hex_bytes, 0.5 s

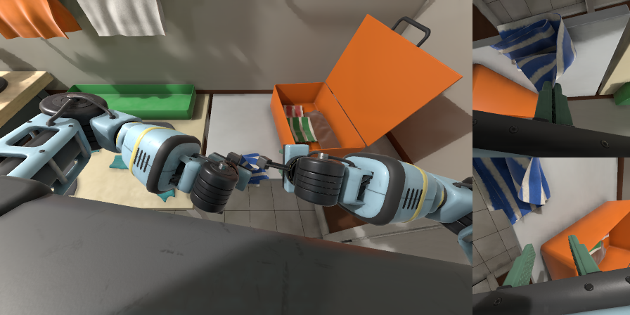R 143 410 249, 1 77 64, -1 -64 77, 50. L -3 419 249, 18 73 66, -89 -16 42, 2. Base. Head 9 57. Camera 1301, 0 84 54, 100 0 0

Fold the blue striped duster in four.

90861F88F6F77FC80484480D8BD7CB8598D64E5FFF800800800800800
